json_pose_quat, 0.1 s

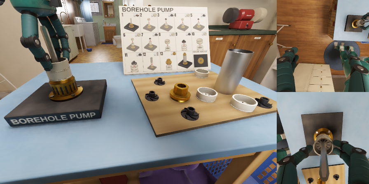R 496 149 131, 0 1 -100, 100 0 0, 53, tips 0 -36 145, 12 35 147, -12 34 147. L 342 508 492, 0 0 -100, 0 -100 0, 126, tips 0 75 145, 12 -74 147, -12 -74 147. Base. Head -8 31. Camera 189 -12 208, 85 -11 -52, -13 -99 0
{"right": {"position": [0.496, 0.149, 0.131], "rotation": [0.004, -0.707, -0.707, -0.005], "gripper": 0.053, "thumb": [0.000, -0.036, 0.145], "index": [0.012, 0.035, 0.147], "middle": [-0.012, 0.034, 0.147]}, "left": {"position": [0.342, 0.508, 0.492], "rotation": [0.002, 1.000, 0.001, 0.000], "gripper": 0.126, "thumb": [0.000, 0.075, 0.145], "index": [0.012, -0.074, 0.147], "middle": [-0.012, -0.074, 0.147]}, "base": [0.000, 0.000, 0.000], "head": [-0.133, 0.542]}

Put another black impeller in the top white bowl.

{"right": {"position": [0.497, 0.149, 0.131], "gripper": 0.059, "thumb": [0.000, -0.039, 0.145], "index": [0.012, 0.038, 0.147], "middle": [-0.012, 0.037, 0.147]}}
